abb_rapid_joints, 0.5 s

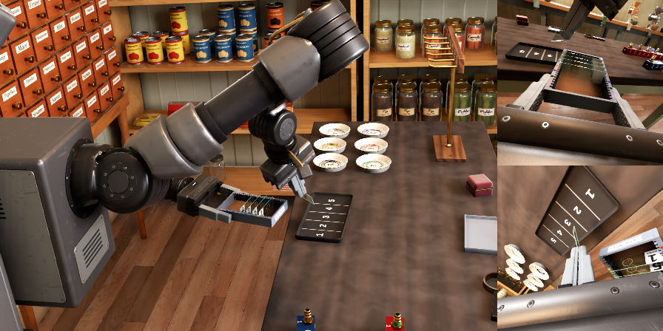R joints -23 124 6 134 -50 -15 -83, 424 -481 89, 38 -17 -91, -67 62 -40, 0. L joints 72 -12 -104 70 -1 20 -108, 416 -337 48, -25 -95 -18, -97 26 0, 86. Torso joints 631. Camera -786 -654 745, 88 20 -43, 19 -98 -8
T_ROB_R: MoveAbsJ [-22.6,124.2,6.3,134.2,-49.8,-14.9,-83.1], vmax, fine, tool0;
T_ROB_R: g_MoveTo 0.0;
T_ROB_L: MoveAbsJ [71.7,-11.6,-103.8,69.6,-0.6,19.8,-108.4], vmax, fine, tool0;
T_ROB_L: g_MoveTo 86.2;
Set_torso [631.4];

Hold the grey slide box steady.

T_ROB_R: MoveAbsJ [-8.1,106.5,-4.6,131.2,-47.9,-22.1,-128.6], vmax, fine, tool0;
T_ROB_R: g_MoveTo 0.6;
T_ROB_L: MoveAbsJ [71.7,-11.6,-103.8,69.6,-0.5,19.9,-108.4], vmax, fine, tool0;
T_ROB_L: g_MoveTo 80.2;
